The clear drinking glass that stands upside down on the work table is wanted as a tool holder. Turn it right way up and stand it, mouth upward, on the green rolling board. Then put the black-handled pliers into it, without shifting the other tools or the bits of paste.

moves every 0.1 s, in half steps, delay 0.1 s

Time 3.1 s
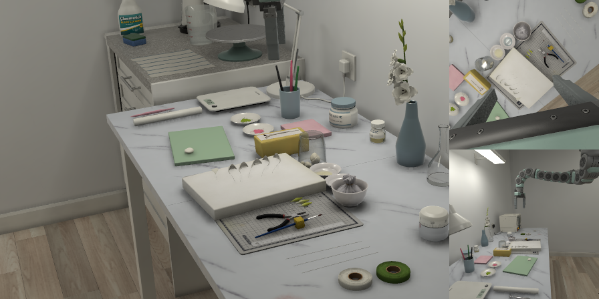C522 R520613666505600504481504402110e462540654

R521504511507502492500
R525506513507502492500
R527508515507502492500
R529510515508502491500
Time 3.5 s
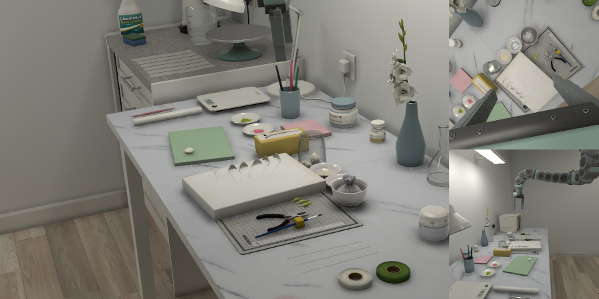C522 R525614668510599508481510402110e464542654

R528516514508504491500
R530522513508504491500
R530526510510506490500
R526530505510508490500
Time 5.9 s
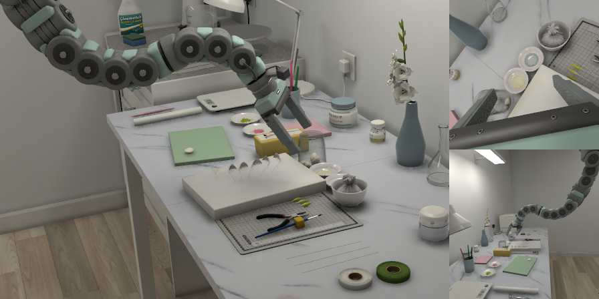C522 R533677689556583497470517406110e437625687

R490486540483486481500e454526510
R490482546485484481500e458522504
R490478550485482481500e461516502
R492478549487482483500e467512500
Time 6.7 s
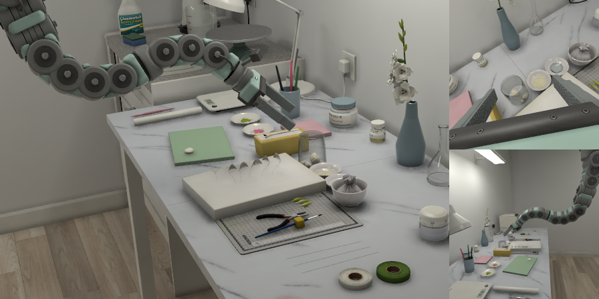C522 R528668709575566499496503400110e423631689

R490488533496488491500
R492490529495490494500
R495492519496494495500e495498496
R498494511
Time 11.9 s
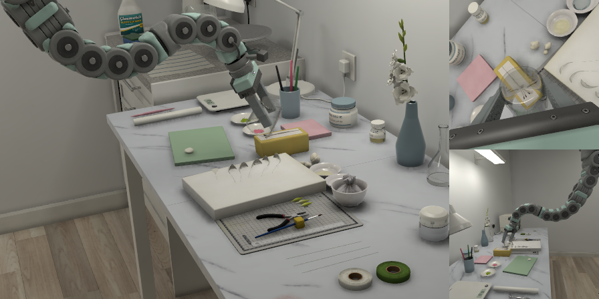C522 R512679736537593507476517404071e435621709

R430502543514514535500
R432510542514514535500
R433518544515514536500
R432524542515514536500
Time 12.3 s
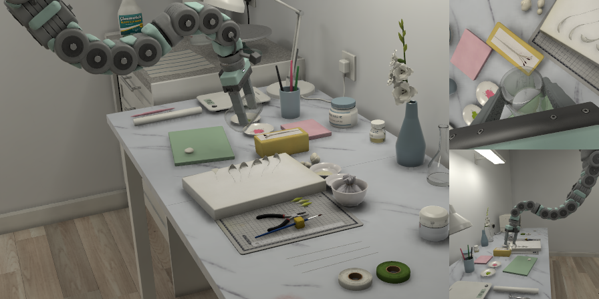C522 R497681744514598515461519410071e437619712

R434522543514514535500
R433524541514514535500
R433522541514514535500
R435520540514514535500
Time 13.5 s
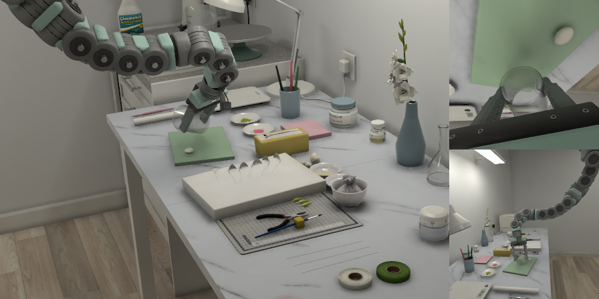C522 R457695770457577547428502431071e442623711

R481522512504506509500
R495522504501504504500
R503516500
R502510499
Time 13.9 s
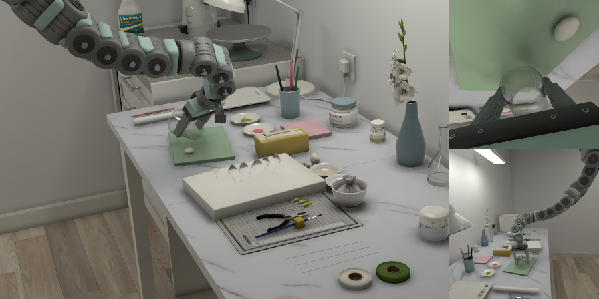C522 R455699771455574550426500433071e444624710

R499506498
hold
hold
R500502500500500500518
hold
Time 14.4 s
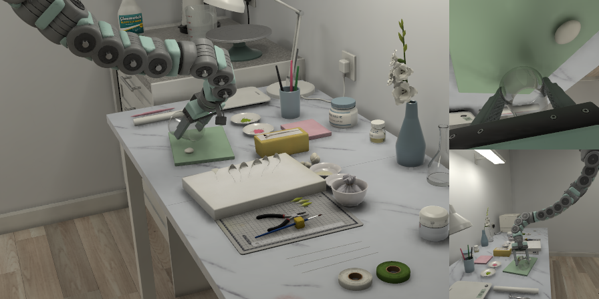C522 R455700771455574550426500433071e443624710

hold
hold
hold
hold
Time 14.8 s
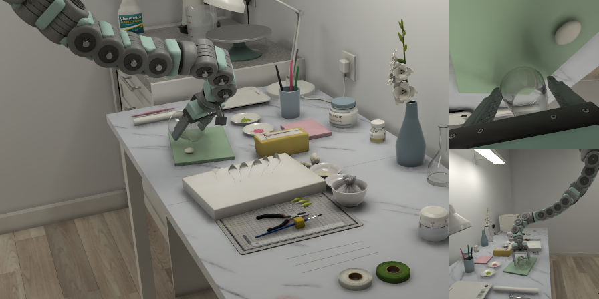C522 R455700771455574550426500433089e444624710

R500500500499500498500
R502502499494500495500
R500502500489500488500
R500502500482500483500
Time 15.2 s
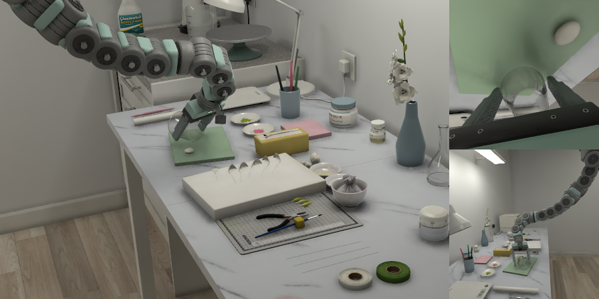C522 R455700771458578547426500433089e440625713

R499504498477500480500
R503504498472500476500
R503504498472500476500
R499506498472498476500
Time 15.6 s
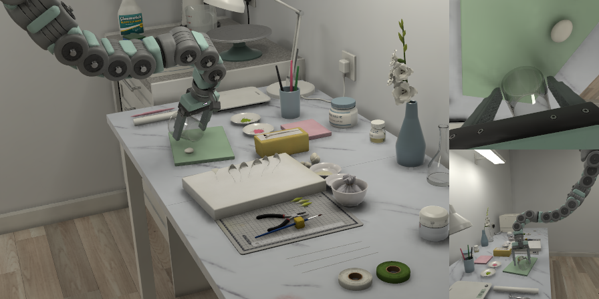C522 R456700771472591532425500433089e429627722

R504504495471500475500
R505500496471500475500
R505500496471500475500e452498552
R502502496472500476500
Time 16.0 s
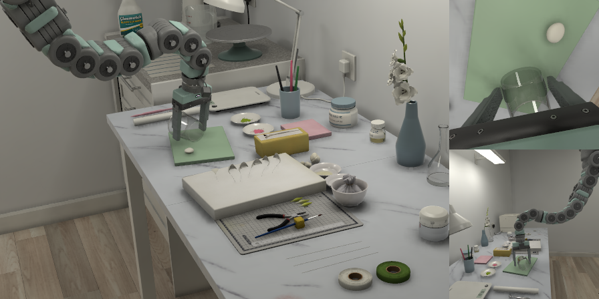C522 R456701770489599512426500433089e419627731

R502500496472500476500
R504500495471500475500
R505500496471500475500
R504500495472500473500
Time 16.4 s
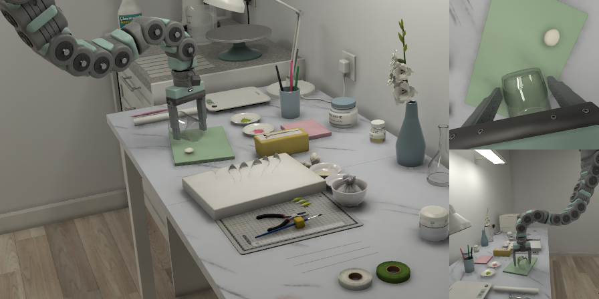C522 R457701769506599491425499433089e410627740

R505500496472498473500
R505500494471500475500
R506498495472500476500
R504496495473500475500
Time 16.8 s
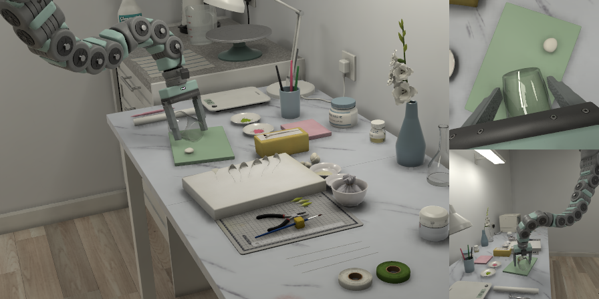C522 R458701768524593472425499433089e403628749

R504496495473500475500
R501498494471500475500
R503496498473500475500
R502496499475500477500
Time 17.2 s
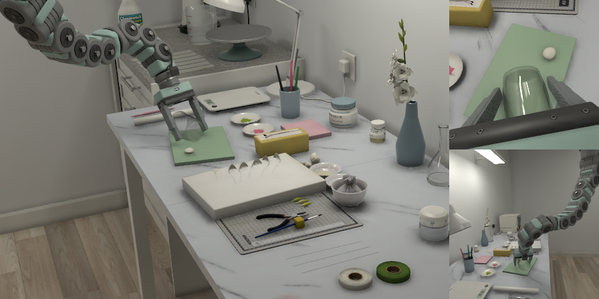C522 R459700767540580454425500434089e397628758

R503494498478500481500
R500496497485500487500
R502496499491500492500
hold
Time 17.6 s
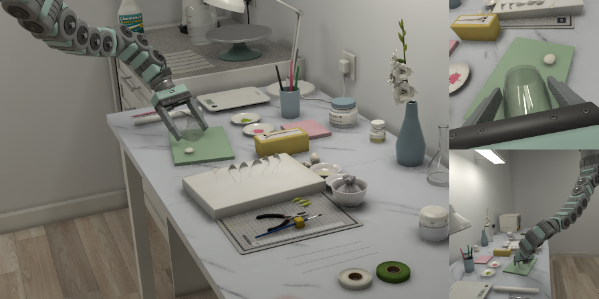C522 R459699766548569445425500434089e395625766

hold
R500502500500498500460
R500500500500498500460
R500500500500500500460
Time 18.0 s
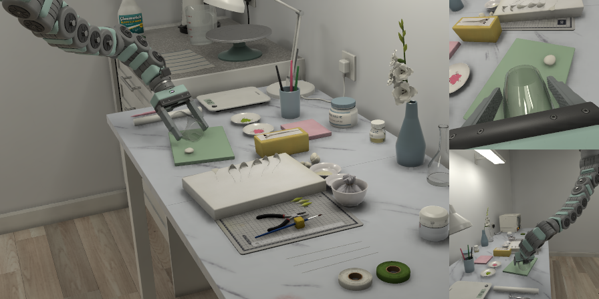C522 R459699766549568445426500433089e395625766

hold
hold
R500500500500500500460
R500500500500500500460
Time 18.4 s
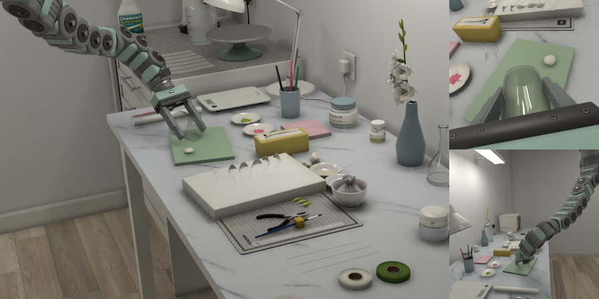C522 R459699766549568445425500433073e395625766

R500500500500500500490
R500500500500500500490
R500494500503502500490
R500484500506504501500
R500476500510508500500
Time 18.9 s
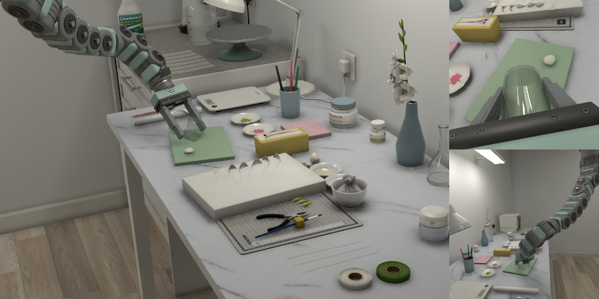C522 R459698766548570446425501434072e395625765

R501470502514512499500
R504474505520516497500
R505484506523520497500
R504494505527522499500
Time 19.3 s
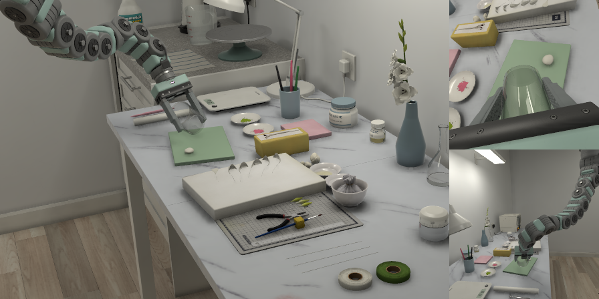C522 R460693767543576452418511444072e396626760

R506496505529522498500
R507496510529522498500
R506496511530522500500
R508496511530522500500
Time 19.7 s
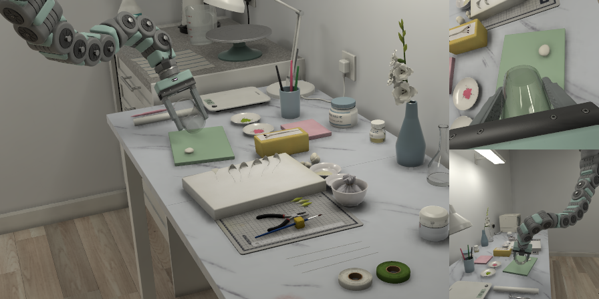C522 R461692769536585463410522462072e399626755

R506498508530522500500
R507496510529522498500
R507496510529524498500
R507496510530524500500
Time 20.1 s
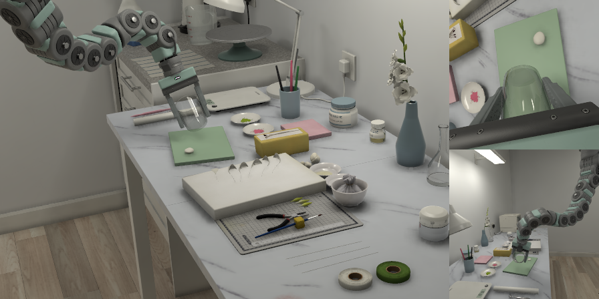C522 R462692771532592476406528483072e401626749

R507496512532522499500
R508498507529522498500
R505502506529522498500
R507502510532522499500
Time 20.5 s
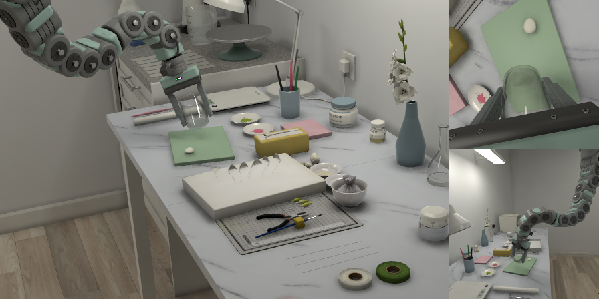C522 R464691773530595492405531505072e400628743

R508506511530522500500
R508508511529522498500
R506508511529522498500
R506508508530522497500
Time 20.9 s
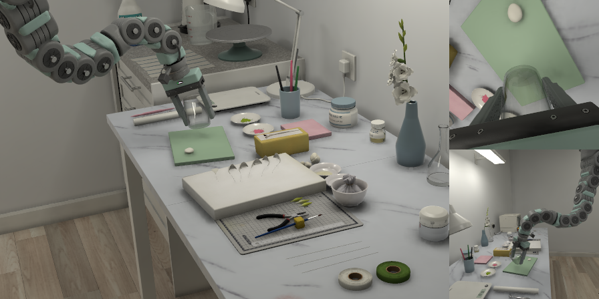C522 R465693775531595508408528528072e398630738

R510504510532522499500
R509506508530522500500
R509508508529522498500
R507508510530522497500
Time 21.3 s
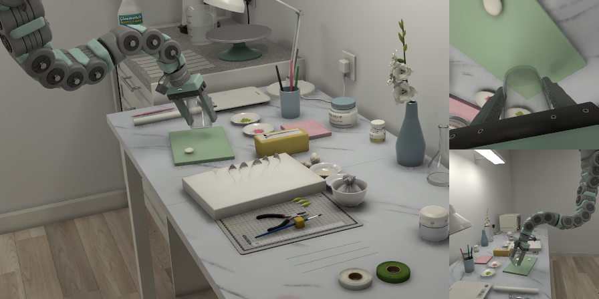C522 R467695777534591523414520548072e394633733

R509504508530522497500
R508506507532522499500
R508506507530520500500
R510506507526520498500
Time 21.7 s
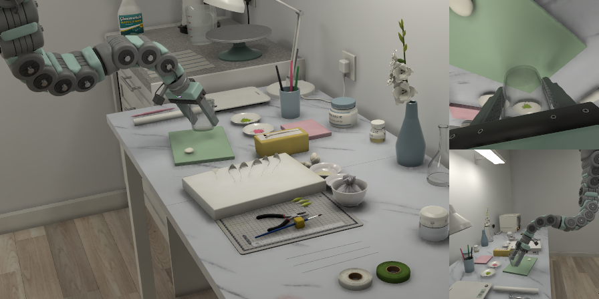C522 R469696778540584537424508564072e389636729

R506510508522518499500
R502516503516512498500
R500518500509506498500
R501512502504502499500
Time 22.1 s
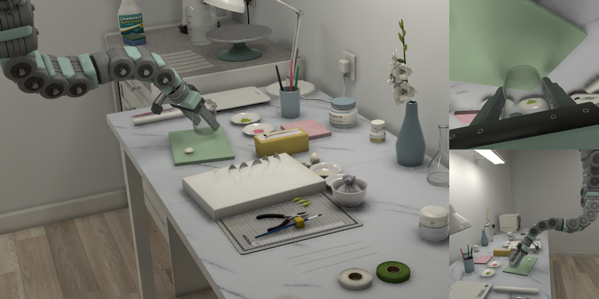C522 R470699779545579542430501572072e386639727

R501508502503502500500
R503504500
hold
hold
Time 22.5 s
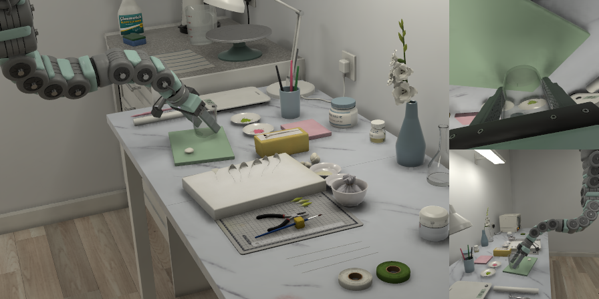C522 R470700780545578543431500573072e386639727

R500504500500498500528
hold
hold
hold
hold
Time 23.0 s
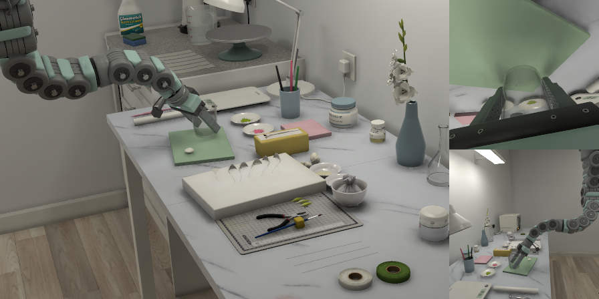C522 R470700780545578543431500572079e386639727

R500500500
hold
hold
R499494498
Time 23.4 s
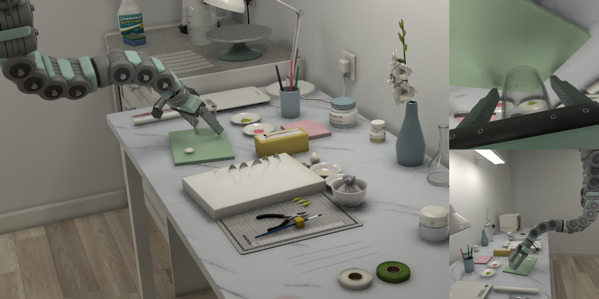C522 R470700780545578543431500572100e386639727

R496482495e490488507
R491460492e484482509
R486438488
R481428482
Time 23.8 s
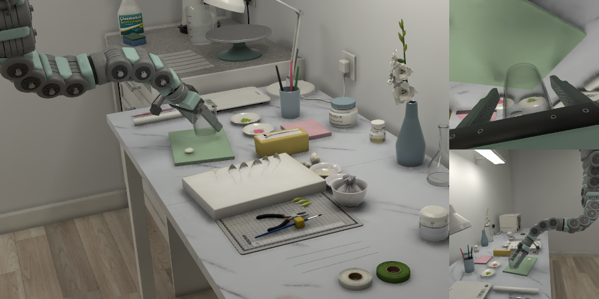C522 R469694778545578543431500572100e383636728

R485422477497498500500
R491436469492494499500
R504456456486488498500
R518476444481480495500
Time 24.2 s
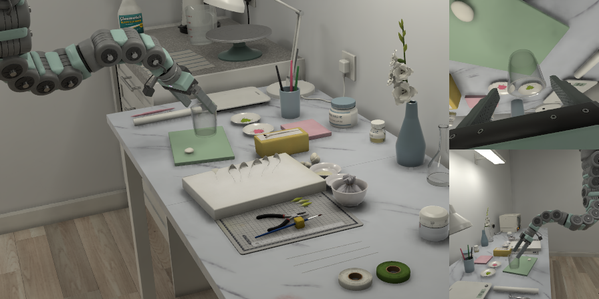C522 R467679773545579542429503570100e382632726

R527492434474476492500
R533500427471474492500
R535500428471474492500
R537500427471474492500
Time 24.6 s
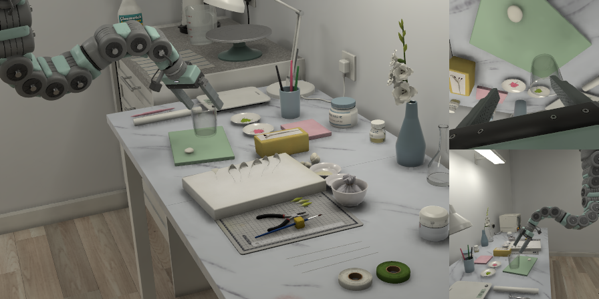C522 R472677758542584535418519554100e392634717

R537500429472474493500
R537500429472472493500e545498460
R537498429471472492500
R534500429471474492500
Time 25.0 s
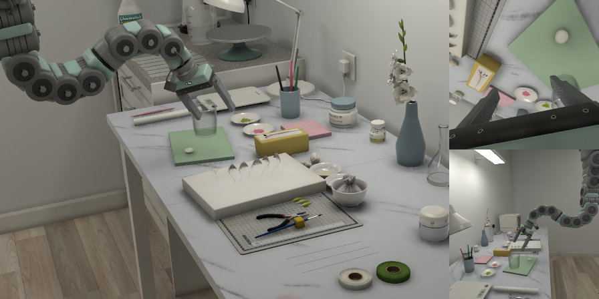C522 R480677743542587526411533531100e402633708

R534500426471474492500
R535500428473474491500
R538498428473474491500
R537498429473474491500
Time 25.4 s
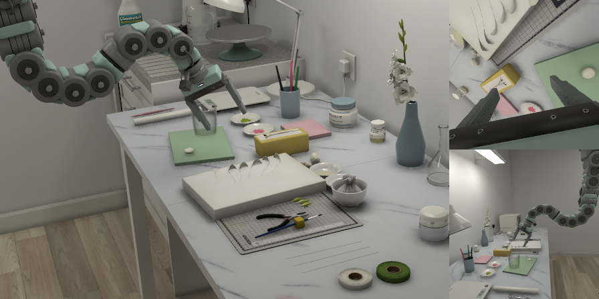C522 R488677728543589516410543506100e409633698

R538496428473474491500
R534500429473474491500
R528502428471474492500
R519508425471474492460
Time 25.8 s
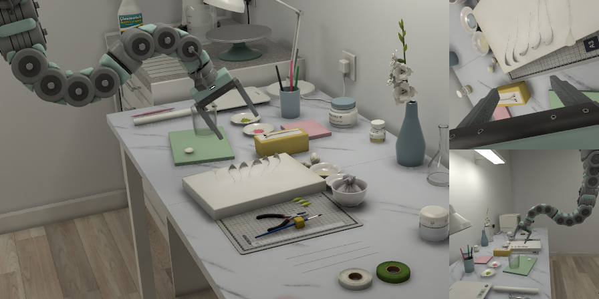C522 R495677713547588506414547479100e414631686

R512510423473474491460
R506514422473474491460e480502445
R503516425473474491460e477502447
R502516423473474491461e475502444
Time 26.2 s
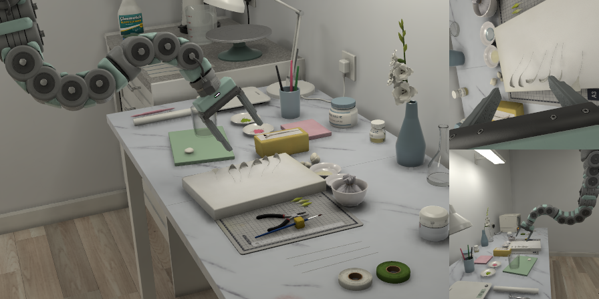C522 R498679697552585498424545453084e411631674

R502516423473474491500
R502514423473474491500
R504512426473474491500
R503514425473474491500
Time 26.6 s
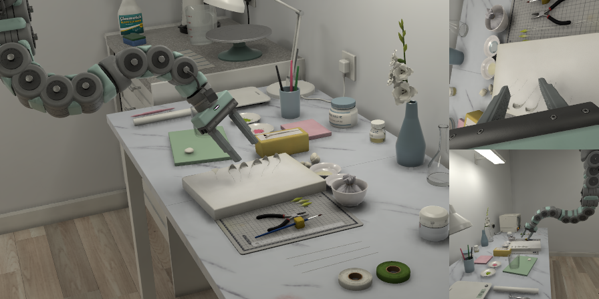C522 R498683680558581492438538431050e405630662

R503516425473472491500
R502516423473472491500
R503514425473474491500
R503512428473474491500e473490455
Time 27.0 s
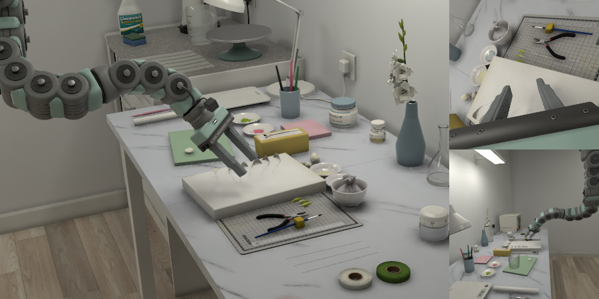C522 R499686664565575489456525414050e399627650

R501514426473474491500e469500463
R501514426473474491500e470506467
R503512432473474491500e471508472
R502512440478480491500e477508477
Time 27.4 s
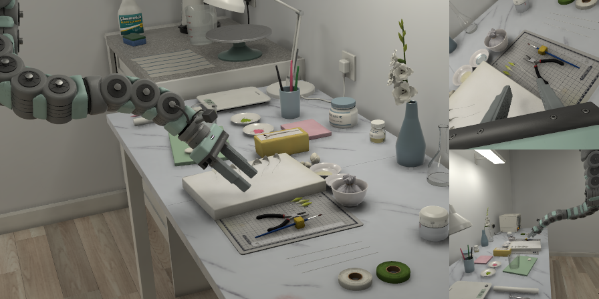C522 R500689649572568488475509404050e394627642

R501508459485486494500e485504484
R500504477490492497500
hold
hold
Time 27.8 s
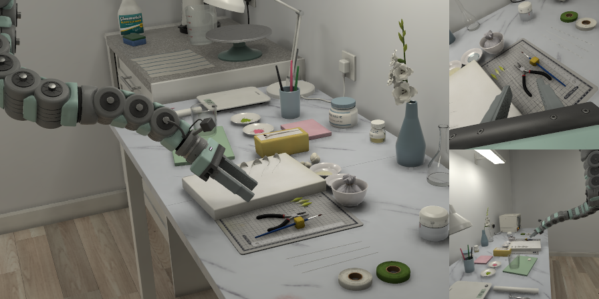C522 R500690641575565488484500401050e392627640

hold
R503504498500500500468
R509510498
R516516501
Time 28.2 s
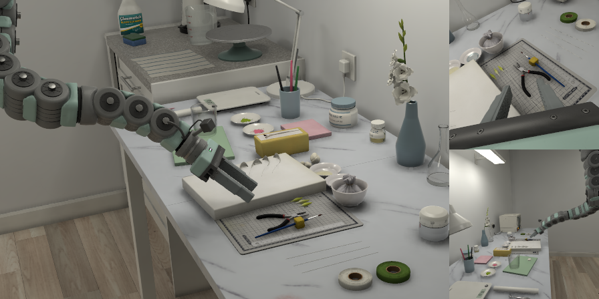C522 R500691641575565488484499401050e393628640

R522520503
R528524501
R530524500499498498500
R528524504
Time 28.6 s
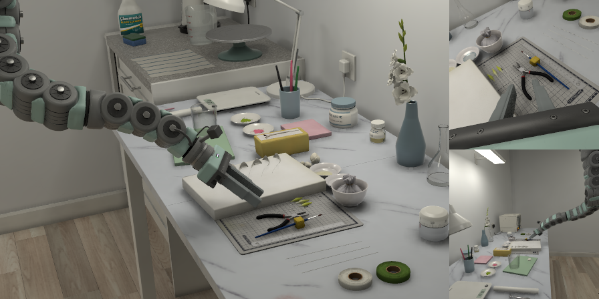C522 R505695641576564488485500401024e398631643

R524526499500500500500
R521522501
R513522497
R507520500500500500500
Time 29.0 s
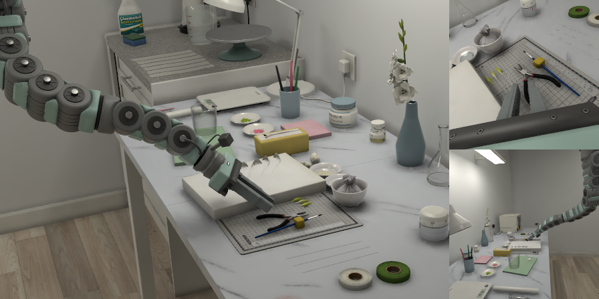C522 R510701641576564489485500401018e403633646

R506516498
R503512498
R503506500
R502502503
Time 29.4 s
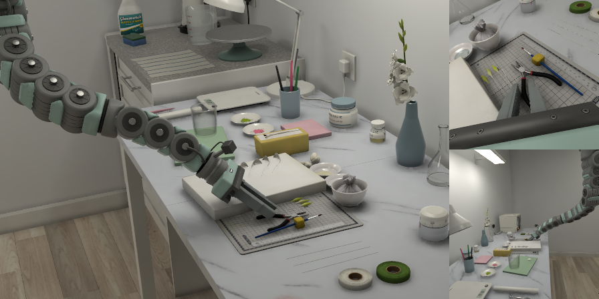C522 R511704640576564489485500401018e405634647

hold
hold
hold
R500500500500500500482
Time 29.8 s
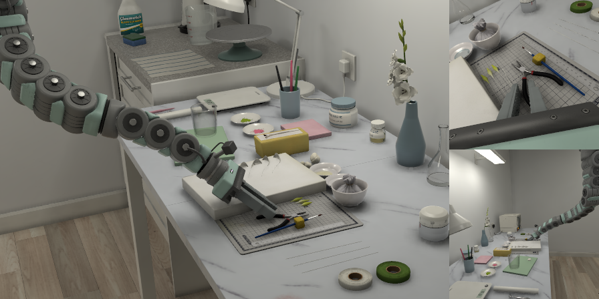C522 R512704641576564489485500401018e405634647

hold
hold
hold
hold
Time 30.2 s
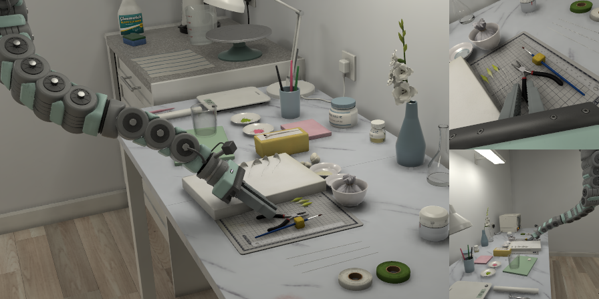C522 R512704641576564489485500401009e405634647

hold
R500498500
R500492500
R502478499502502499500
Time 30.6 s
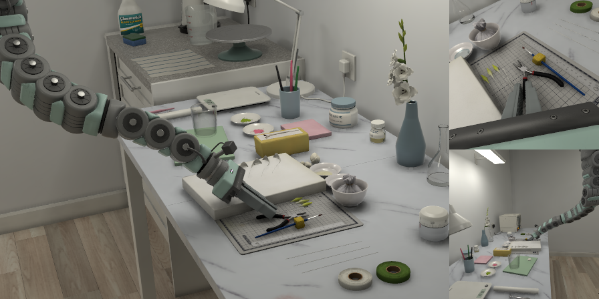C522 R511704641576564489485500401008e405634647

R502460499504504499500
R500444503509508498500
R498434507513514497500e484480489
R495438524520520497500
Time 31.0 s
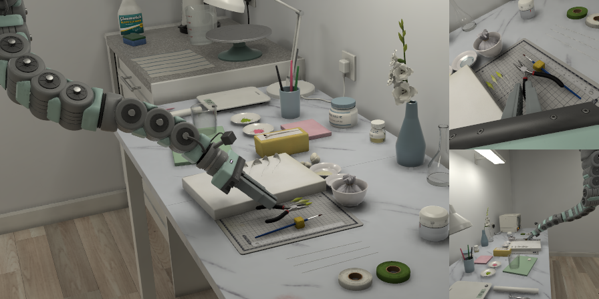C522 R511694641576564488481504402008e402630645

R493450540528526497500
R490462556532530496500
R490468563535534493500
R491472567535536493500
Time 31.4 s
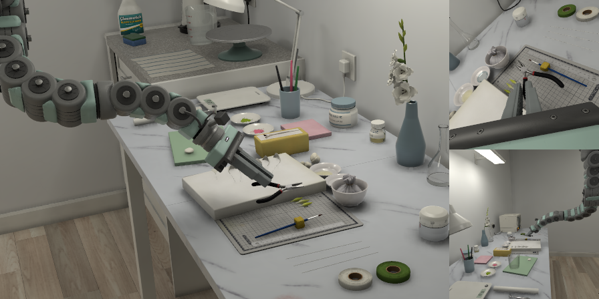C522 R509684650575564486462524411008e400632651

R489472568535536493500e494534575
R488472570535536493500
R487474568535536493500
R489474568535534493500
